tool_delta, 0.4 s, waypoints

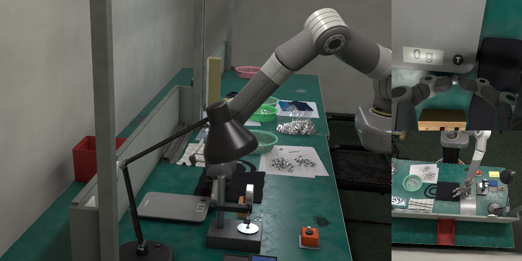R 77 759 1547, -11 99 9, 10 -8 99, 11, tips 0 -20 157, 30 111 167, 0 14 160, -30 111 167. Camera 779, 1 32 95, 100 -2 0

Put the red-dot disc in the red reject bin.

R499500488500500500489t500502499i500489507m500495497r500488507
